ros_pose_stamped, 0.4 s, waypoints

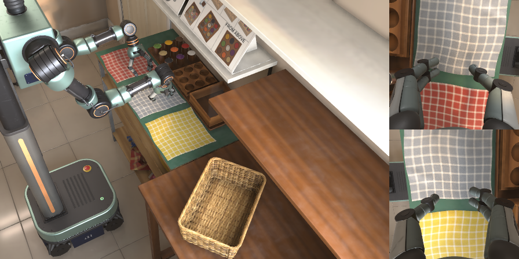R 546 -110 83, 7 35 -93, 100 -1 8, 57, tips 0 -38 146, 12 37 146, -12 37 146. L 547 102 81, 9 -36 -93, -100 -5 -7, 57, tips 0 37 146, 12 -36 147, -12 -36 147. Base. Camera -53 -1397 1484, 34 56 -76, 87 -50 3
right_pose: {position: {x: 0.5462, y: -0.1104, z: 0.0826}, orientation: {x: -0.693, y: -0.697, z: -0.152, w: 0.098}}
right_gripper: {position: 0.0572}
right_thumb: {thumb_x: 0.0000, thumb_y: -0.0378, thumb_z: 0.1455}
right_index: {index_x: 0.0115, index_y: 0.0365, index_z: 0.1465}
right_middle: {middle_x: -0.0115, middle_y: 0.0365, middle_z: 0.1465}
left_pose: {position: {x: 0.5474, y: 0.1023, z: 0.0814}, orientation: {x: 0.707, y: -0.681, z: 0.160, w: 0.103}}
left_gripper: {position: 0.0566}
left_thumb: {thumb_x: 0.0000, thumb_y: 0.0375, thumb_z: 0.1458}
left_index: {index_x: 0.0115, index_y: -0.0362, index_z: 0.1468}
left_middle: {middle_x: -0.0115, middle_y: -0.0362, middle_z: 0.1468}
base: {forward: 0.0000, left: 0.0000, turn_left: 0.000}

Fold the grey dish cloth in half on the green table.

right_pose: {position: {x: 0.5517, y: -0.1038, z: 0.0810}, orientation: {x: -0.689, y: -0.698, z: -0.165, w: 0.103}}
right_gripper: {position: 0.0567}
right_thumb: {thumb_x: 0.0000, thumb_y: -0.0374, thumb_z: 0.1455}
right_index: {index_x: 0.0115, index_y: 0.0362, index_z: 0.1465}
right_middle: {middle_x: -0.0115, middle_y: 0.0362, middle_z: 0.1465}
left_pose: {position: {x: 0.5515, y: 0.0971, z: 0.0809}, orientation: {x: 0.687, y: -0.699, z: 0.166, w: 0.105}}
left_gripper: {position: 0.0572}
left_thumb: {thumb_x: 0.0000, thumb_y: 0.0370, thumb_z: 0.1460}
left_index: {index_x: 0.0115, index_y: -0.0366, index_z: 0.1468}
left_middle: {middle_x: -0.0115, middle_y: -0.0366, middle_z: 0.1468}
